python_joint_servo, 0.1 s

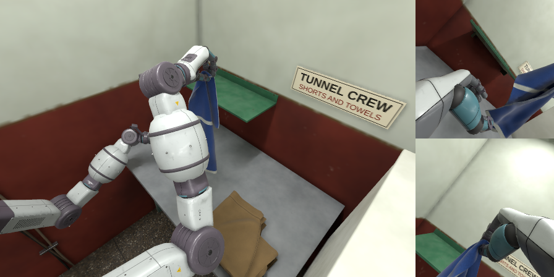R joints 98 13 -32 100 12 -81 32, 884 -4 621, 70 10 -71, 70 10 71, 0, tips 21 46 154, 28 68 156, 6 65 154. L joints 50 15 2 91 74 -54 35, 856 158 217, 17 -98 -12, -99 -17 0, 49, tips 21 -23 153, 30 -93 154, 6 -93 154. Torso joints 458. Base. Camera 364 -480 952, 55 50 -67, 68 -74 0
right.servo_j([1.704, 0.219, -0.564, 1.742, 0.209, -1.408, 0.555])
right.gripper.move(0.000)
right.move_thumb(0.021, 0.046, 0.154)
right.move_index(0.028, 0.068, 0.156)
right.move_middle(0.006, 0.065, 0.154)
left.servo_j([0.878, 0.265, 0.030, 1.593, 1.296, -0.938, 0.612])
left.gripper.move(0.049)
left.move_thumb(0.021, -0.023, 0.153)
left.move_index(0.030, -0.093, 0.154)
left.move_middle(0.006, -0.093, 0.154)
torso.move(0.458)
base.move(0.000, 0.000, 0.000)

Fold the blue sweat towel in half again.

right.move_thumb(0.024, 0.073, 0.143)
right.move_index(0.029, 0.048, 0.147)
right.move_middle(0.007, 0.056, 0.150)
